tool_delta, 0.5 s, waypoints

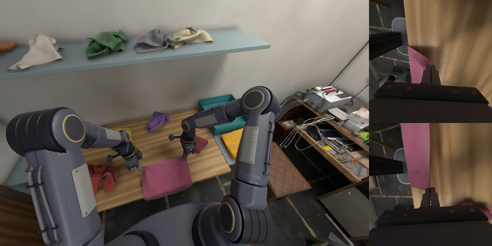R 4 693 382, -11 96 -25, -28 22 94, 2. L -236 694 312, 23 96 -16, -27 22 94, 2. Base. Camera 1573, 0 73 68, 100 0 0

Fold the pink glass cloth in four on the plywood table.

R498568506494500499498 L502568506495499501498 B500500500
